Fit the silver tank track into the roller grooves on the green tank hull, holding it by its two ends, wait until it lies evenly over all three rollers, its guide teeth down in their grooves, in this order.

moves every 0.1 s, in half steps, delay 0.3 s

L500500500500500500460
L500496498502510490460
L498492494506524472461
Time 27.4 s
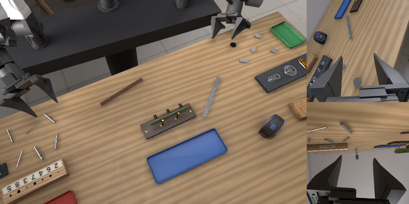C564 R412649315559549435579484559075 L561650393481549415423547544075

L498486484511544452500
L500478472513564430500
L503474458511580412500
L503476450507594402500
L499490444507602400500
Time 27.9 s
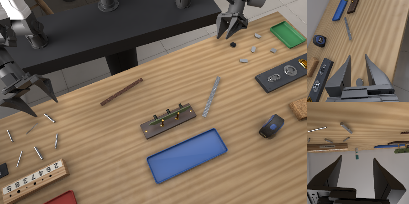C564 R412649315559549435579484559075 L561649392478552418432552552034

L495508444505610404500
L495520442503614402500
L499528442501616402500
L505538438497618400500
L515540432491620396500
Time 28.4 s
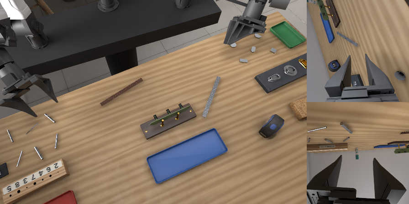C564 R412649315559549435579484559075 L562644381471566431494571570034

L521542428483622394500
L521548430481624396500
L517558444481620402500
L511566460483616410500
L508566474485606420500
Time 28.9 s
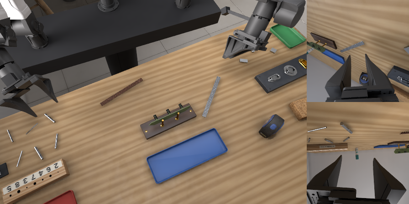C564 R412649315559549435579484559075 L560647367470579446572556542034

L506562484487594432500
L502548494489574446500
L502522494489554458500
L506502492486536470500
L508492490488522478500
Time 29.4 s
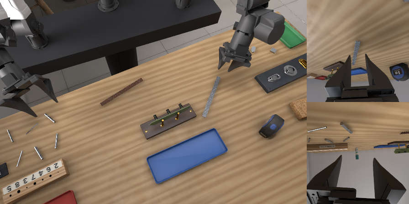C564 R412649315559549435579484559075 L557656359478586454596513477034

hold
hold
L506488488492506492493
L496502478494502500500
L488518468494498506500
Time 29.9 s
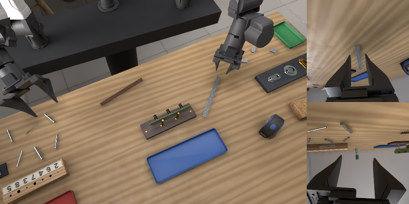C564 R412649315559549435579484559075 L557659359480587456592501460034

L482538474496498510500
L478556486500498512500
L484558496502498512500
L492550506502496512500
L494540508
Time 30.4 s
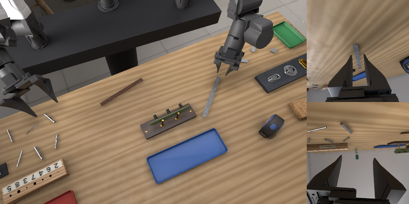C564 R412649315559549435579484559075 L557660357480587454592500460027

L496532504
L496528504
L496526506500496506500
L496522506502496506500
hold
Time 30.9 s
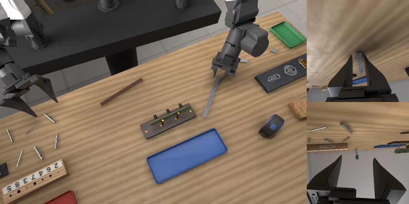C564 R412649315559549435579484559075 L556666357477586455592503460027

hold
L496520506502498506497
hold
L496520508502498506497
hold
L496520508504498506497
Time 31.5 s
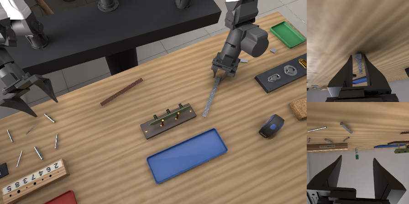C564 R412649315559549435579484559075 L556667357477586455592504461027

hold
L494520508504498504497
hold
L494520508504498504497
hold
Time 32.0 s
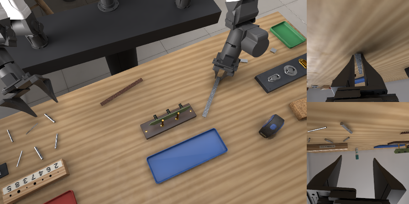C564 R412649315559549435579484559075 L556667357477586454592504461018

L496520508504498504497
hold
hold
hold
R512488506502496506460 L500494502498504502500
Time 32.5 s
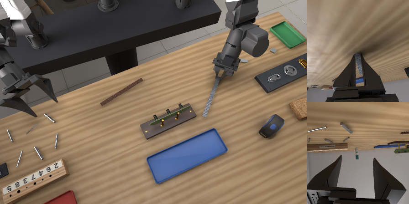C564 R412649315559549435579484559075 L556667357477586454592504461014

R530476512502490510460 L506470496494508500500
R560458521504478516472 L510460500494514500500
R592442523502468518500 L514458504494520500500
R622448528504456522500 L518470512498524502500
R646466540510448526500 L520488518500530504500
R663482552510442528500 L520498524502532504500
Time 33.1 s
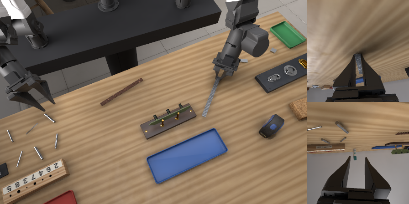C564 R416648317561551439576484562034 L556666357476586454591504460014

R673492558510438530500 L520502526502536504500
R677500560506436530500 L518506528502538504500
R677502558500434528500 L516508528502540506500
R679508562500430524500 L514504526502540506500
R679516568500428522500 L510504524500542504500
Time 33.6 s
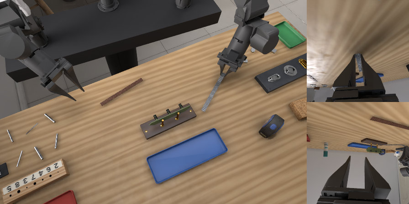C564 R445638323573557462552491585034 L561664360471586457586503449014

R675530570500426522500 L506502520500544504500
R671542572500424522500 L500502520500546504500
R665556572500424520500 L496504518502550500500
R655570570498424520500 L492506516504550498500
R639582564498428518500 L486508514504548498500
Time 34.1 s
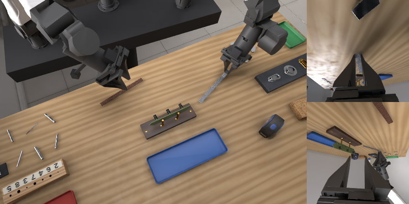C564 R481637334576565493513495599034 L565664364464586464574503433014

R619592558498434516500 L484508510504544498500
R591596549500444514500 L484508508504536498500
R565594541500454512500 L484508504504530498500
R544582531500464510500 L486506502504524498500
R530566522 L490506500504518498500
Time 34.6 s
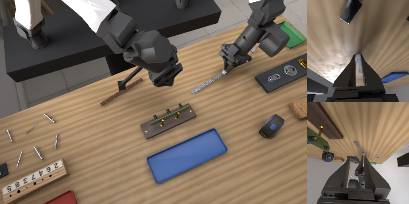C564 R513645342569570519474500597034 L564664365458587474556502417014

R518546516502482506500
hold
L498508502
hold
R500514512
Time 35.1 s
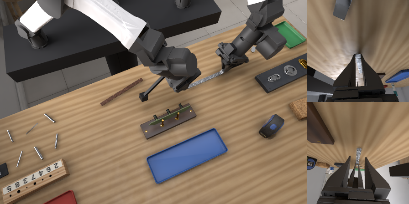C564 R523657346562573529457500590034 L562664365456587479546502411014

hold
hold
R522520514502500500493
R542526515500506496500
R550536517
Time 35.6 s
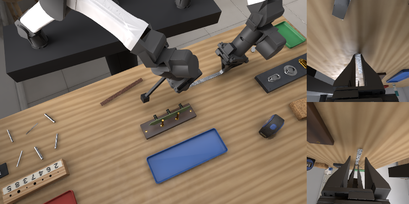C564 R524658346561573531455500589034 L562664365456587479545502411014

R546546519
R526558522504502500500
R504562522508500502500
R496556516508500504500
R492552514
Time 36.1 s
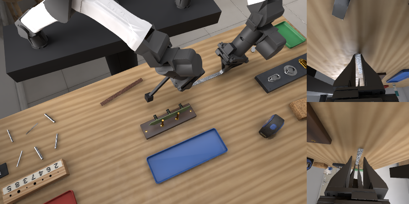C564 R527659348562572531456500590027 L562664365456587479545502411014

R490552516
R492548514
R492544514508498504500
hold
hold
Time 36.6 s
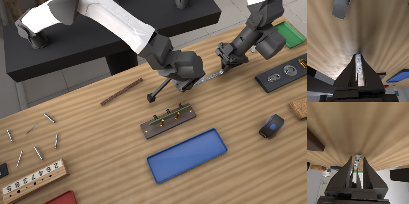C564 R529665350562572531456499590027 L562664365456587479545502411014

R494540514508498504497
hold
R494540512508500504497
hold
R492540512508500506497
hold
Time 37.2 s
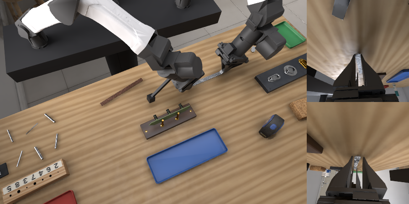C564 R529665350562572532455499590024 L562664365456587479545502411014

R492540512506500506497
hold
R492540512506500506497
hold
R492540512506500506497
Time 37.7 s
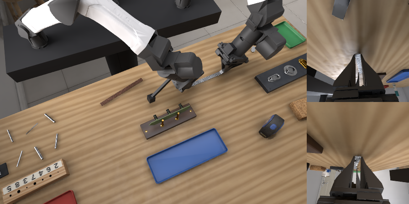C564 R529665350562571532455499590015 L562664365456587479545502411014

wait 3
R498492512506500502500 L496484500504500498500
R504448512504500500500 L492460498502498498500
R504426514 L480440496500496502500
R502406512504498500500 L470420492500496506500
R498386500502496496500 L466398488498496508500
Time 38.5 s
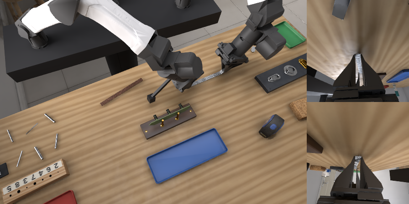C564 R529665350562571532455499590014 L562664365456587480545502411014

R488370482500494494500 L464386480496496508500
R472358468500492492500 L456384469496494510500
R461352459 L449386457496492510500
R447358447498492490500 L439408445498492512500
R437370439498492490500 L429430435502494516500
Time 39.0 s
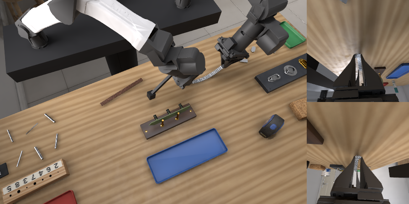C564 R528659350561572533456497590014 L559655365455587480545503411014

R429388435 L423446429502494516500
R427404433500490492500 L419458421502492516500
R423418431500490492500 L419472411498494516500
R419436431 L419482401496494516500
R415466431504492496500 L419488399492494514500
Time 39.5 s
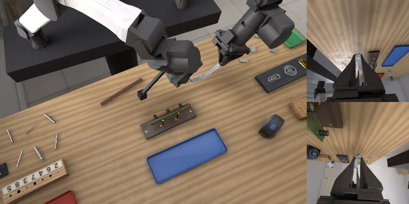C564 R521641340562571532455499589014 L550640355452585477546502411014

R415490429506492498500 L419490395490494514500
R417496429 L419496397490496514500
R419494431506494498500 L419500399490496514500
R429494435506494496500 L427504405492496514500
R439500445506496496500 L435508417492498512500
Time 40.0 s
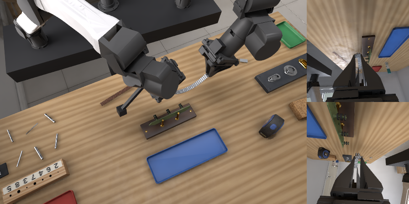C564 R509637326562571533454499589014 L538636342448582475546503411014

R453510457 L449510433494498512500
R466518468506496498500 L461514450496498510500
R482514478502496496500 L472528472500498508500
R494504488498498492500 L480540490504498506500
R500498494 L484540498
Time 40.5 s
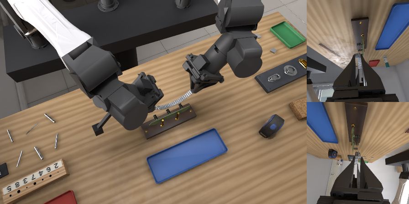C564 R495635311564570532455500589014 L525636326443577471546501411014

R504498498498498492500 L486536502506500506500
hold
hold
R504514490498502498500 L498522496502502504500
R500540482498506504500 L506524494502504504500
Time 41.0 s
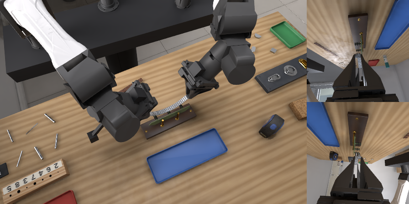C564 R492637308564569533454500589014 L523638324442576471546501411014

R502534478494506502500 L508538492500504504500
R504520476490506498500 L508552488498506504500
R504522476 L506558490
R502532480 L506562494498504504500
R496552490496504502500 L504564502
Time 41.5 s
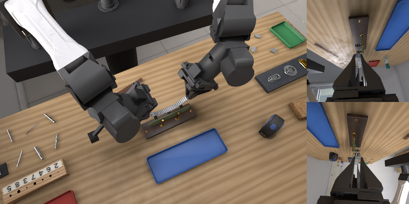C564 R492639308564570533455499589014 L523640324442577471546502411014

R492570498502504506500 L502558508504502504500
R492560498504504506500 L500546506
hold
R496534492 L500526498500502504500
L500524500
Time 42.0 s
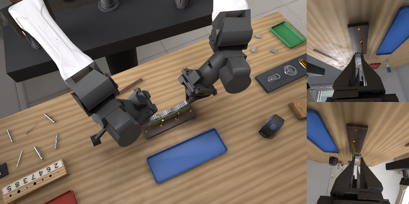C564 R492647308563570532455499590014 L524647324442577472545502411014

hold
hold
R498510490496504500500 L504504494492502504500
R502494486492504496500 L506486488486502506500
L506486488484500506500
